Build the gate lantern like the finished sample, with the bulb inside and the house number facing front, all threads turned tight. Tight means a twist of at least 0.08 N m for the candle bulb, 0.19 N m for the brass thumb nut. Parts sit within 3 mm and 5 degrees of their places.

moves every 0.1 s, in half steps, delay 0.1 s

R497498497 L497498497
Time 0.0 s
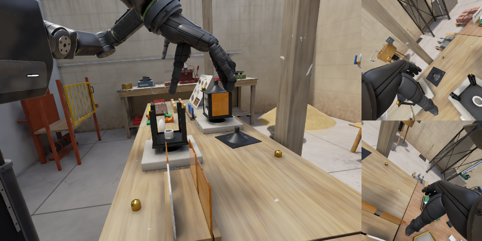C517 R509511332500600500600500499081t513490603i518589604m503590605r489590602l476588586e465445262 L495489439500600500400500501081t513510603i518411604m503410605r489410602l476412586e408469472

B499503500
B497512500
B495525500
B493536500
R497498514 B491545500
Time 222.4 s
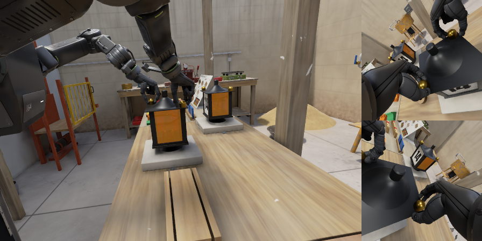C517 R498531407500600500562500578036t512515604i520564605m505564605r492534555l482533550e482465316 L466531432500600500411500454017t514476604i520447605m505446604r492466553l483467548e397463475

L500498500500526500500r500500498l500500498e483500508
L500500500500540500500t502472488r500500498
L499500501500546500500
L499500501500548500500r500500498l500499498
L499500501500548500500
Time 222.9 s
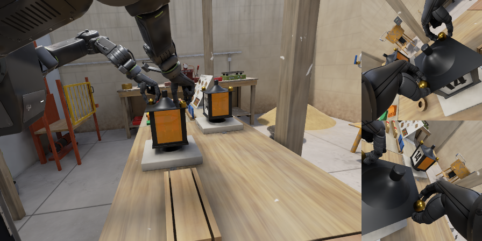C517 R498531407500600500562500578036t512515604i520564605m505564605r492534555l482533550e482465316 L466531431500600501403500477016t514476604i519447605m504447604r492466550l482467545e393464477

L500500500500548500500
L500500500500546500500
L500500500500546500500t500473488r500499499l500499499e480500508
L500498500500548500500
L500498500500548500500
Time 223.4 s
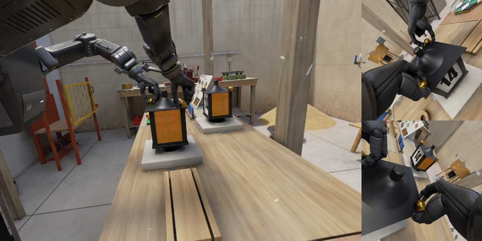C517 R498531407500600500562500578036t512515604i520564605m505564605r492534555l482533550e482465316 L466531431500600501401499512016t515475604i519447605m504447604r492466548l482466543e387466480

L501498501500548500500
L501500501499548499500t500473488r499499499
L501500501499548499500
L500500500500548500500
L500498500500548500500
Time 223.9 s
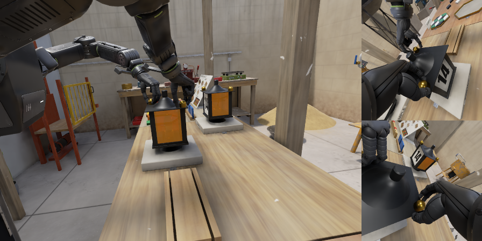C517 R498531407500600500562500578036t512515604i520564605m505564605r492534555l482533550e482465316 L466531432500600500412500548016t514475604i519447605m504447604r491465547l482465543e385468481

L501498501500548500500t499473488r500499500
L501500501500546500500
L500500500500546500500
L501498499500548500500e523522498
L503498500500548500500
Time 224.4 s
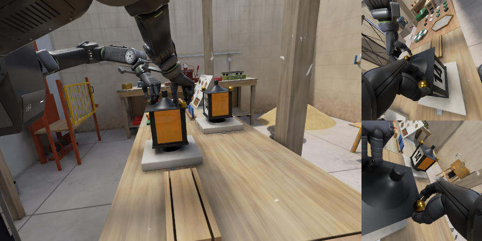C517 R498531407500600500562500578036t512515604i520564605m505564605r492534555l482533550e482465316 L466531432499600501434499575016t514475604i519447605m504446604r491464547l482465543e386474483

L503498500500548500500t498474489
L501500499499548499500
L501500499499548499500
L501498499500538500500
hold
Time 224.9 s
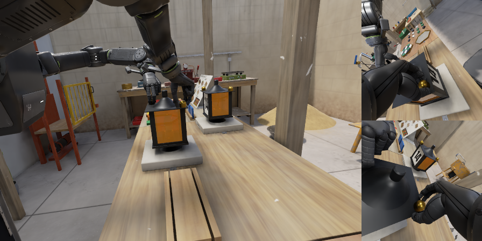C517 R498531407500600500562500578036t512515604i520564605m505564605r492534555l482533550e482465316 L465531432500600500466500594016t513475604i519447605m504446604r491464547l482465543e391479482

hold
hold
L500498497
hold
hold
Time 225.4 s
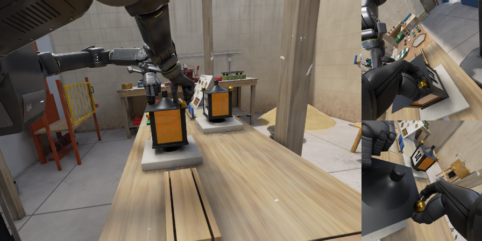C517 R498531407500600500562500578036t512515604i520564605m505564605r492534555l482533550e482465316 L465531432499600500471500596016t513475604i519447605m504446604r491464547l482465543e393480481

hold
hold
Lt499485495i499507497m501506497
L501498499t500499500i500501500m500501500
L504498499t500501500i500499500m500499500
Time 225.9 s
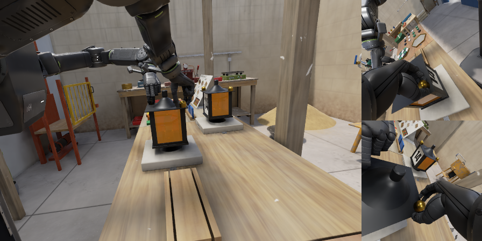C517 R498531407500600500562500578036t512515604i520564605m505564605r492534555l482533550e482465316 L465531432499600500471500596016t512475604i519447605m504446604r491464547l482465543e393480481

Lt500501500i500498500m499499500
Lt500501500i500498500m500498500
Lt499501499i500498500m500497500
Lt499505499i500494500m500495500r500501502l500501502
Lt499505500i500495500m501496501r500501503l500502504
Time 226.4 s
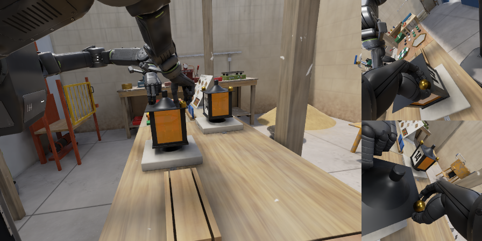C517 R498531407500600500562500578036t512515604i520564605m505564605r492534555l482533550e482465316 L466531432499600500471500596023t513479604i520444605m504443604r491464547l482465543e393480481

Lt500503500r500503504l500501503
Lt500501501r500501505
Ll501500501
Ll501500501
Lr500500502l500500501
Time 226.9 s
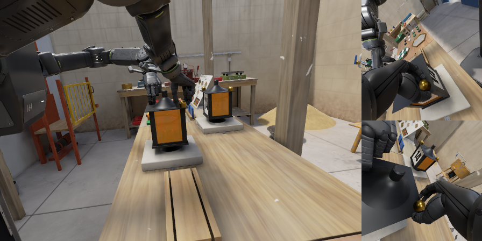C517 R498531407500600500562500578036t512515604i520564605m505564605r492534555l482533550e482465316 L466531432499600500471499596031t512483605i520439605m505439605r492466553l482467546e393480481

Ll500500501
L499500499500488500500r500500502l500500501
L499500499500462500500l500500501
L499500499500430500500l500500501
L497500500500402500500l500500501e456454506
L497498500501386499500m500499500
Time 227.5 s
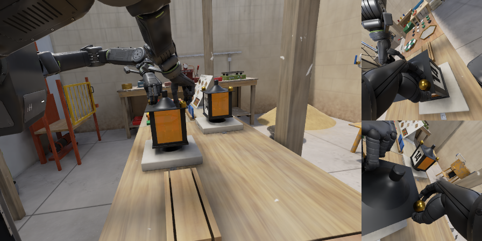C517 R498531407500600500562500578036t512515604i520564605m505564605r492534555l482533550e482465316 L466532432499600501446499584031t512483605i520439605m505439605r492466556l482467548e390479482

L497498497500384500500l501500501
L497498494499386499500e502462487
L499498496499380499500
L501498499500374497500l500500501
L503496500501382496500
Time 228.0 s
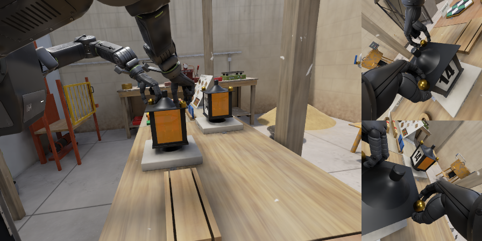C517 R498531407500600500562500578036t512515604i520564605m505564605r492534555l482533550e482465316 L465532432498600500402498519031t512483605i520439605m505439605r492466556l482467549e386468481

L503496497503402497500e566472462
L500496497503438497500
L499498499501470499500e526480478
hold
hold
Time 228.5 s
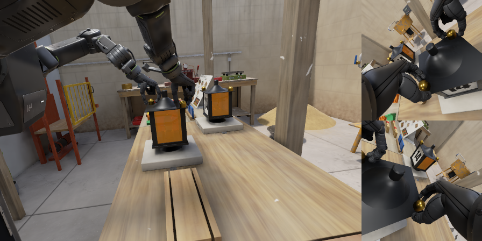C517 R498531407500600500562500578036t512515604i520564605m505564605r492534555l482533550e482465316 L466531432500600500410500456032t512483605i520439605m505438605r492466556l482467550e396463475

hold
hold
hold
L500498497t500499500i500501500m500502500
Lt501491498i500503499m500503499r500500499l500500499
L500498497t500497500i500501500m500501500l500501500
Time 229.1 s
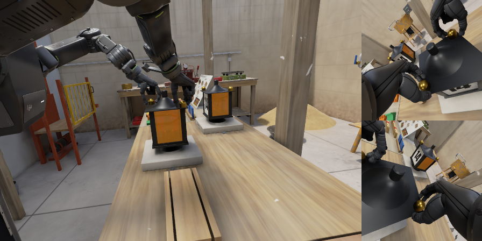C517 R498531407500600500562500578036t512515604i520564605m505564605r492534555l482533550e482465316 L466531432500600500411500455031t512483605i520439605m505439605r492466556l482467550e396462475

Lt500495500i500503500m500505500
Lt500502501
Lt500502500i500503500
Li500503500m500505500r500500501l501499500
Li500503500m500505500
Li500503500m500505500
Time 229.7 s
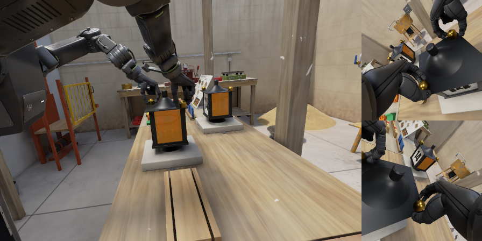C517 R498531407500600500562500578036t512515604i520564605m505564605r492534555l482533550e482465316 L466531432500600500410500455023t513481605i520445605m505446605r492466555l482467550e397462474

Li500504501m500499500
hold
Li500505500
Lt500497500i500502499m500502499
Lt501487497i499507497m500507497r500500498l500500499
Lt502477493i498512495m500512495l500500498
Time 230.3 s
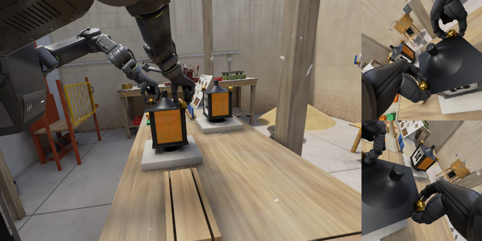C517 R498531407500600500562500578036t512515604i520564605m505564605r492534555l482533550e482465316 L466531432500600500410500455021t513481604i520448606m505446605r492466556l483467550e397462474

Lt502478493r500500497
L499498499500506500500t501480494l500500498
L499498499500522500500r500500498l501500498
L499498499500536500500t501480493m499511496r500500498
L496498499500544500500t502479493r500500498l500500498
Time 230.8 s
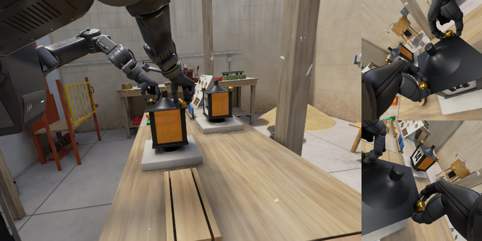C517 R498531407500600500562500578036t512515604i520564605m505564605r492534555l482533550e482465316 L467531432499600500407499462016t513477604i520450605m506448605r492466552l483467547e396463475

L496498499500546500500t502478492i498511496r500500498l500500498
L497498500500546500500t502477492i497512496m499512495r500500498
L497498500500546500500t502474490i497514495m499513494r500500498l500500498
L499498499499546499500t501473489i497515494m499514493r500500498e477506511
L499498499499546499500r500499498
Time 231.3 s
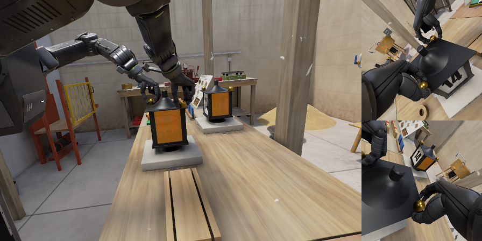C517 R498531407500600500562500578036t512515604i520564605m505564605r492534555l482533550e482465316 L466531432499600500400499497016t515477604i520450605m506448605r492467549l482467544e389465479

L497498500500546500500l500499499
L499498499500548500500
L499498499500548500500
L497498500500546500500
L497498500500546500500t499473489i497514494r500499499l500499499
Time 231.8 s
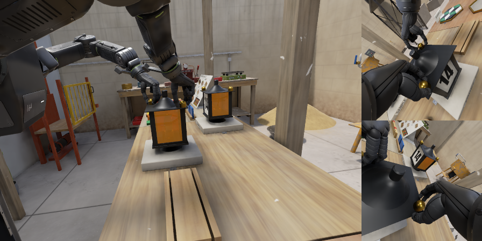C517 R498531407500600500562500578036t512515604i520564605m505564605r492534555l482533550e482465316 L466531432499600500406499533015t515477604i521450605m506448605r492466548l482466543e385467481

L497498500500546500500
L497498500500548500500
L497498500500548500500
L497498500500548500500
L496498499500548500500t496473489m498513494r499499500e517524500
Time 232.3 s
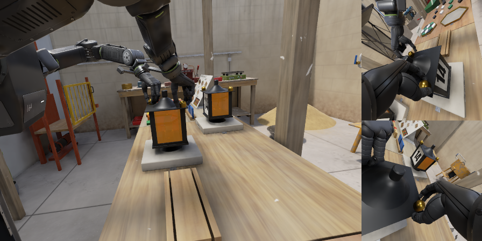C517 R498531407500600500562500578036t512515604i520564605m505564605r492534555l482533550e482465316 L466531432499600500423499564015t517477604i521449605m506448605r492465547l482465542e385472482

L496498499500548500500
L496498499500544500500
L497498500499532501500t493474489i496516494
L497498500499524501500
L497498500500518500500
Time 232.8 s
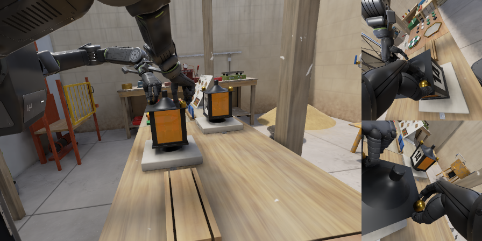C517 R498531407500600500562500578036t512515604i520564605m505564605r492534555l482533550e482465316 L466531432499600500446500584014t519475604i521448606m504449605r491464547l482465542e388477483

L499498499500518500500t490475489i497518493
L499498499501516501500
L499498499501516501500
L499498499501518501500t488475489
L500498500500518500500
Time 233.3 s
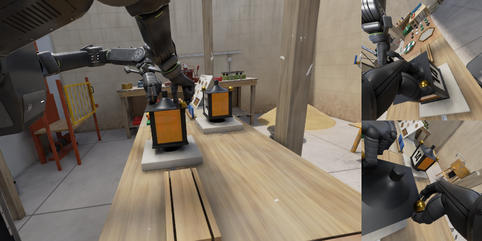C517 R498531407500600500562500578036t512515604i520564605m505564605r492534555l482533550e482465316 L466531432499600500457500590014t519475604i520448606m504449605r491464547l482465542e390479482

L499498501500518500500
L499498501500516500500t486475489
L500498500501516501500
L500498500501514501500
L499500499500496500500
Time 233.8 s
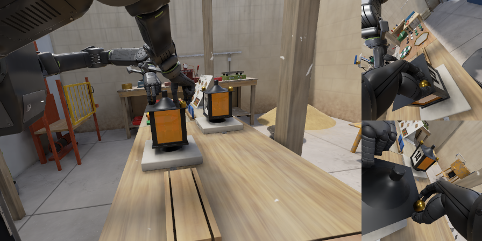C517 R498531407500600500562500578036t512515604i520564605m505564605r492534555l482533550e482465316 L466531432500600499467501594014t519475604i520448606m504449605r491464547l482465542e392481482

hold
hold
hold
hold
Rt500504500i500496500m500496500 Lt487475488i498516493
R500500500t501505500i500498500m500498500
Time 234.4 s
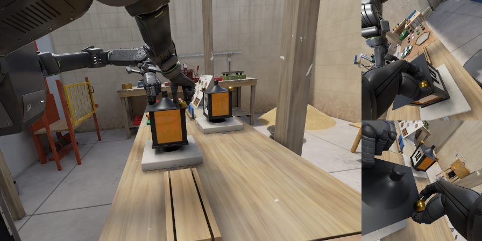C517 R498531407500600500562500578036t512515604i520564605m505564605r492534555l482533550e482465316 L466531431500600499465501594014t518476604i520449606m504449605r491464547l482465542e392481482

Rt501500500i500499500m500499500
Rt500504500i500496500m500496500 Li496511495m501513493
Rm500495500
Ri500495500 L500498500
Rt501509498i499496499m500496499r500500499l500500499
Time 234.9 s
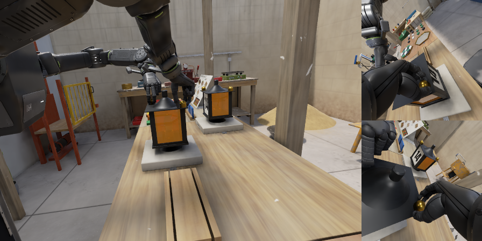C517 R498531407500600500562500578028t513519604i520560605m505560605r492534555l482533550e482465316 L466531432500600499465501594013t518475604i522451605m504449605r491464547l482465542e392481482

Rt500501500i500499500m500499500r500499500l501500500
Rt500499500i500496500m500496500
Rm500501500r500500501
Ri500496500
Rt500507499i500498499m500497499
Rt501514496i499495498m500492498r500500498l500500498
hold
R499500499500502500500t501515496i499493498m499493497r500500497
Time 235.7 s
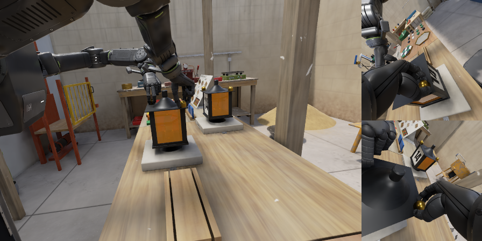C517 R498531407500600500562500578020t513523604i520554605m506556605r492534556l483533550e482465316 L466531432500600499465501594013t518475604i522450605m504448605r491464547l482465542e392481482

R499500499500508500500t502517495i499491498m499491497l501500498
R500500500500514500500t502519494i499491497m499491496r500500498
R501498499500518500500t502519494i498490497m500490496r500500498l500500498
R500500497500520500500r500500498l500500498
R500500497500520500500t502520493r500500498l500500498
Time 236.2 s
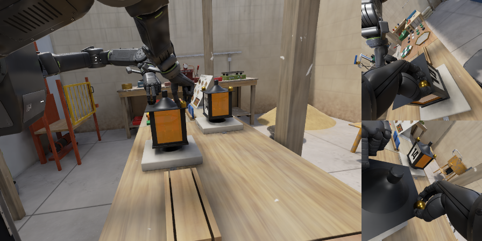C517 R498532408500600500568500574017t513524604i520553605m505554605r492534552l483533547e482465318 L466531432500600499465501594013t518475604i522450605m504448605r491464547l482465542e392481482

R500500497500520500500
R500498497500520500500t502523491i499489496m499488495r500500498l500501498
R500498497500520500500t503525490i499488496m499486495
R500500497501520499500t504527489i498488496m499485494r500501498
R501500496501518499500l500501499
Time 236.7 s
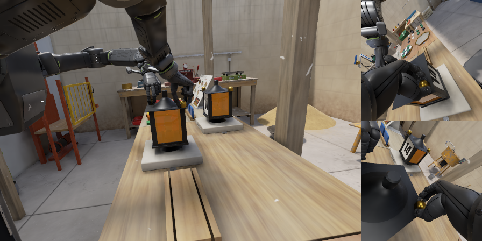C517 R498532408500600500579500561016t511525604i521552605m505555605r492533549l482534544e482464320 L466531432500600499465501594014t518475603i522450605m504448605r491464547l482465542e392481482

R501500496500518500500m499485493
R501500496500520500500t506527489r500501499
R501500496500520500500e495492518
R501500496500518500500
R501500496500514500500
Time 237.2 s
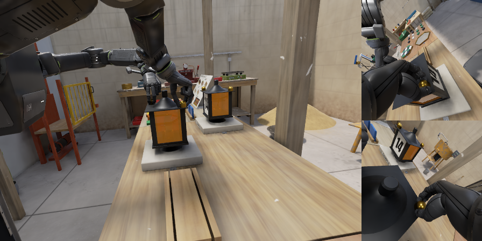C517 R498532408500600500587499549015t509525604i520551605m506555605r492535547l482535543e481464323 L466531432500600499465501594014t518475603i522450605m504448605r491464547l482465542e392481482

R502500493500512500500t508527488m499484493r499501499l500501500
hold
R502500493499508501500
R502500493499508501500t509527488
R502500493500508500500
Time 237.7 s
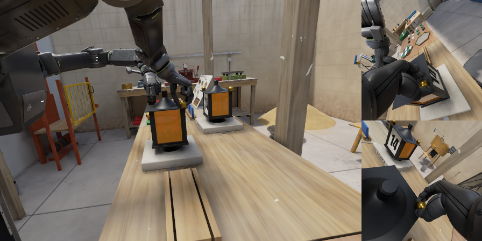C517 R498532408500600500590500543015t509526604i520551605m506555605r491536547l482535543e481463325 L466531432500600499465501594014t518474603i522450605m504448605r491464547l482465542e392481482

R502500493500508500500
R502500493500508500500t510527488m498483492
R502500493499508501500
R502500493500508500500
R502500493500508500500
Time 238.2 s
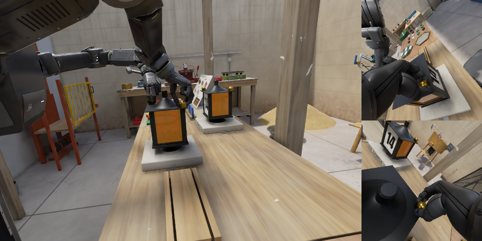C517 R498532408500600500592500539015t511526604i520551604m505555605r491536547l482535543e481463326 L466531432500600499465502594014t518474603i522450605m504447605r491464547l482465542e392481482

R502500493500508500500
R502500493499508501500
R502500493499508501500
R500500497500498500500 L500498497500500500500
hold
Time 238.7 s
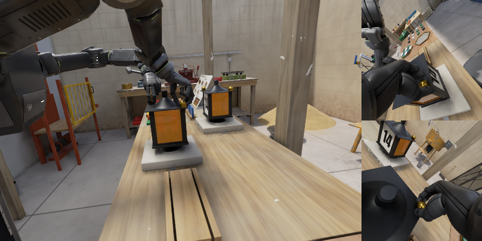C517 R498532408500600500594500535014t511526604i520550604m505556605r491536547l482535543e481463327 L466531432500600498465502594014t518474603i522450605m504448605r491464547l482465542e392481482

Rt510526488i498491496m499482491
Lt487477489i496513495m501516492
hold
R500498497500500500500 Lt487477490m501515493
hold
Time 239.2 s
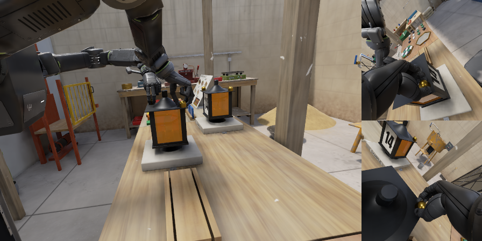C517 R498532408500600500593500537014t512526604i519550604m504555605r491536547l482535543e481463327 L466531432501600498464502593014t517475604i522450605m505447605r491464547l482465542e391481482

hold
Lt488475489i497512496m499513494
Rt508522492i499494498m500486494 Lt491479492i498509497m499511495
R500498494t503509498i500498499m500494498 Lt495492498i499503499m500504499
R500498494500504500500t500499500i500501500m500501500 Lt500501500i500499500m501500500
Rt500499500i500501500m500501500 Lt500502500i499499500m501499500
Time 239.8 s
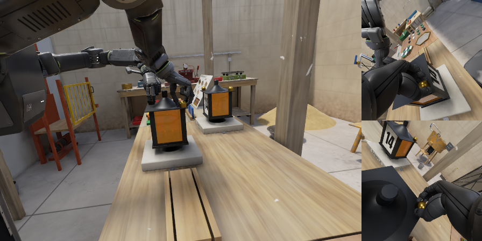C517 R498531408500600500593500537016t512525604i519551604m504556605r491536547l482535543e481463327 L466531432501600498464502593015t517476604i522450605m505447606r491464547l482465542e391481482

Rt500499500i500502500m500501500 Lt499502500i499499500m501498500
Rt500498500i500502500m500502500 Lt498502499i499499499m500498499
Rt500495500i500505500m500505500r500500501l500500501 Lt498505500i500495499m500495499r500500501l500500501
Rt501489500i500512501m500510500r500500503l500498502 Lt496511500i499487499m499489499r500502503l500501503
Rt501491500i500512501m501507500r501497504l501497503 Lt496510501i499484499r500502505l501503503
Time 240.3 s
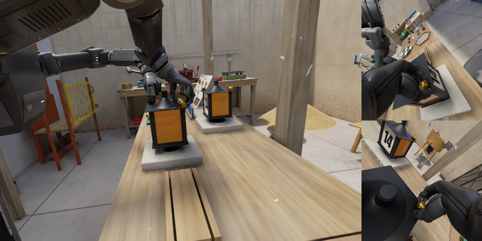C517 R498531408500600500593500536025t511520604i520555604m504560606r491536547l481535543e481463327 L466531432500600498465502594025t517481604i521445605m506442605r491464548l481465543e391481482

Ri500508500r500498505l500499503 Lt497505500i499490500m499494500r500501504l500501503
Ri500503500m501500500r500499502l500500502 L497498497i499498500l501502503
Rr500500502l500500501 Lt499499500i499502501r500500502
Rr500500502l500500501 Ll501501502
Lr500500502
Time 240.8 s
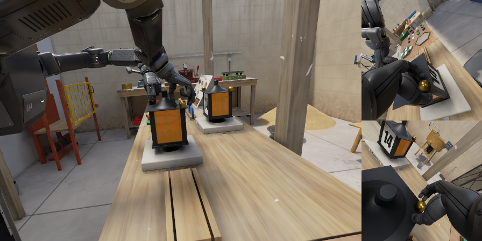C517 R498531408500600500593500536040t512513604i520566605m505566606r492534552l481534547e481463327 L466531432500600498465502594041t513488604i520434605m505434605r491466552l482468547e391481482

R500498497r500500502l501500501 Ll500500501
Rr500500502l501500501 Lr500500502l500500501
R499494499t500498500i500502500m500502500l500500501 L499494499t500502500i500498500m500498500
R497480497l500500501 L497478497
R499460496l500500501 L499460499l500499501
R500440489500496500500 L493440504500496500500
R503428480500490500500l500500501 L487428512500492500500
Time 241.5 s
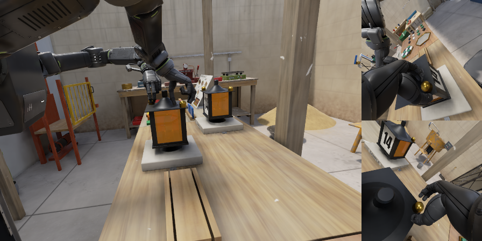C517 R498528408500600500593500536044t512511604i520567605m505567606r492533555l482533549e480461326 L466528432500600498465502594044t513489604i520433605m505432605r491466555l482468549e391480482

R511432454500480500500e494476431 L472430535501480501500e455472510
R520442428500468500500e495488399 L458442557501468501500e429476516
R526452409501460501500e494502378 L446452574503460500500
R527458401501456501500 L442458578503456500500
R527460401500456500500 L442460578501456501500
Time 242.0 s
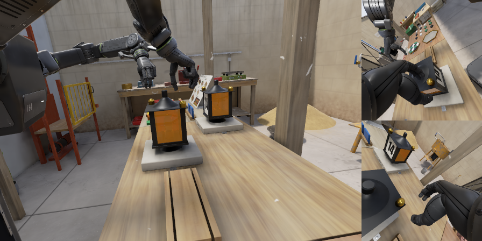C517 R501515397500600500586500552044t512511604i520568605m505568606r492533555l482533550e479457309 L459514441500600499449501586044t513489604i520433605m505432605r491466555l482467550e379475485

R526464406500458500500 L445462575501458501500
R523470423500466500500 L454468564501466501500
R517478442500474500500 L465476547503474503500
R509486466497484500500 L480486528
L491494511501494501500
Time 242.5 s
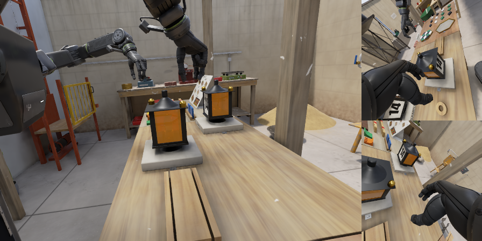C517 R507507378500600501567499574044t512511604i520568605m505568606r492533555l482533550e475463286 L448507457500600500426500567044t513489604i520433605m505432605r491466555l482467550e361476487

hold
R499498499500500500500
hold
hold
hold
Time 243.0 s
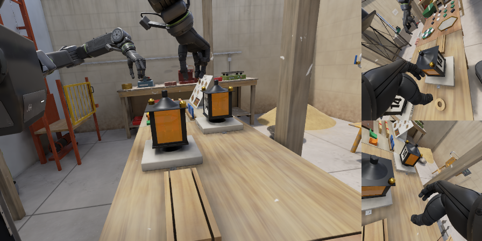C517 R508507376500600500564500577044t512511604i520568605m505568606r492533555l482533550e475464285 L447506459499600501424499565044t513489604i520433605m505432605r491466555l482467550e360477487

hold
hold
hold
hold
hold
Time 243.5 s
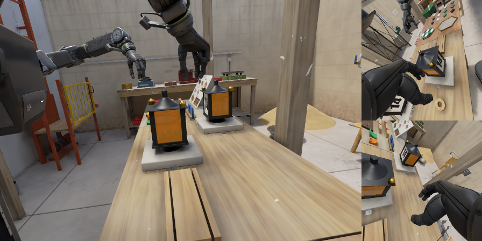C517 R508507376500600500564500576044t512511604i520568605m505568606r492533555l482533550e475464285 L447506459499600501424499565044t513489604i520433605m505432605r491466555l482467550e360477487

done
